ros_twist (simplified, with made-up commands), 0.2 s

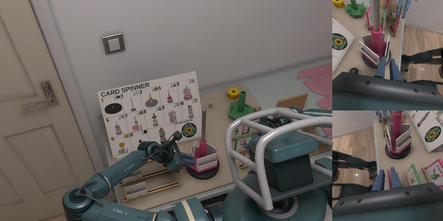R 381 -140 133, 1 74 -67, 100 0 1, 17. L 397 96 143, 4 -73 -68, -100 -3 -2, 13. Base. Camera -299 335 1202, 67 -15 -73, -29 -96 -6

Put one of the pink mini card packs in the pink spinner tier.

right_twist: {linear: {x: 0.007, y: -0.115, z: 0.023}, angular: {x: -0.12, y: 0.04, z: -0.01}}
right_gripper: {position: 0.029}
left_twist: {linear: {x: -0.065, y: 0.074, z: -0.079}, angular: {x: -0.30, y: -0.01, z: -0.11}}
left_gripper: {position: 0.000}
cmd_vel: {linear: {x: 0.000, y: 0.000}, angular: {z: 0.00}}
